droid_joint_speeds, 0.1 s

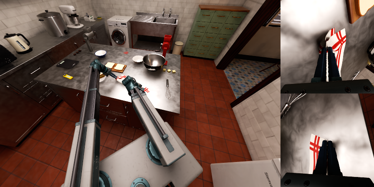R joints 3 8 21 -33 -89 -24, 474 -327 48, -2 -55 -84, -36 78 -51, 2. L joints -16 187 191 33 -81 -146, 796 -182 48, -1 -55 -83, 35 -78 52, 3. Torso joints 658. Camera 28 -38 703, 54 -31 -78, -49 -87 0

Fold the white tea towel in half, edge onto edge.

[-0.14, -0.003, -0.004, -0.71, 0.12, 0.30, 1.00, 0.06, -0.009, -0.009, 0.67, 0.28, -0.32, 0.92, -0.020]
